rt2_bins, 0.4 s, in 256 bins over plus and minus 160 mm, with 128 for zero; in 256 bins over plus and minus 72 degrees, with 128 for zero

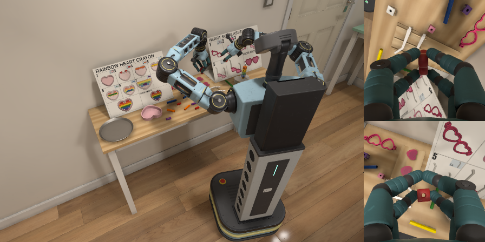R 534 50 226, 56 34 -76, 59 -80 8, 0, tips 19 -8 127, 19 4 126, -19 14 130, -19 -17 131. L 471 210 202, 13 -12 -98, 69 72 0, 7, tips 19 10 131, 19 -14 131, -19 -14 130, -19 11 131. Base. Camera -729 509 923, 73 -10 -68, -17 -98 -4

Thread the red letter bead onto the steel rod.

0 128 128 128 128 128 128 255 128 128 128 128 128 128 128 128 128 128 128 128 128 128 128 128 128 128 255 128 128 128 128 128 128 128 128 128 128 128 128 128 126 128
